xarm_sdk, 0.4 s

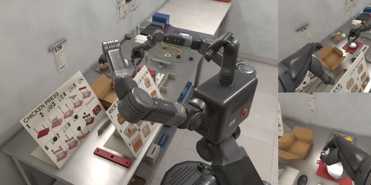R 625 27 171, -22 50 -84, 92 38 -2, 7, tips 15 30 124, 16 59 126, 7 45 63, -10 42 56, -22 42 51. L 462 292 345, -1 -37 -93, -100 0 0, 96, tips 15 24 117, 21 -117 117, 4 -118 118, -12 -118 115, -28 -115 95. Base. Camera -385 873 1031, 58 -50 -64, -66 -75 0
right.set_servo_cartesian([625.4, 27.4, 171.4, -178.9, -32.8, 111.8])
right.set_gripper_position(65)
right.move_thumb(15.2, 29.7, 124.0)
right.move_index(15.6, 59.0, 126.0)
right.move_middle(6.7, 45.2, 62.6)
right.move_ring(-10.4, 41.9, 56.2)
right.move_little(-21.9, 42.0, 50.7)
left.set_servo_cartesian([462.0, 291.5, 345.0, 179.7, -21.9, -90.1])
left.set_gripper_position(850)
left.move_thumb(15.5, 23.5, 116.9)
left.move_index(20.8, -116.5, 117.4)
left.move_middle(4.0, -117.7, 118.3)
left.move_ring(-12.2, -117.9, 114.8)
left.move_little(-28.3, -114.7, 94.5)
base.move(0.0, 0.0, 0.0)

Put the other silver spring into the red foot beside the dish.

right.set_servo_cartesian([625.7, 27.6, 98.9, -178.9, -32.8, 111.8])
right.set_gripper_position(0)
right.move_thumb(16.9, 44.4, 119.4)
right.move_index(17.7, 43.6, 120.6)
right.move_middle(6.7, 45.2, 62.4)
right.move_ring(-10.5, 41.5, 56.8)
right.move_little(-21.5, 42.0, 50.5)
left.set_servo_cartesian([462.1, 291.4, 345.0, 179.7, -21.9, -90.1])
left.move_index(21.0, -116.6, 117.9)
left.move_middle(4.1, -117.5, 117.9)
left.move_little(-27.9, -114.9, 94.0)
base.move(-0.1, 0.2, 0.0)
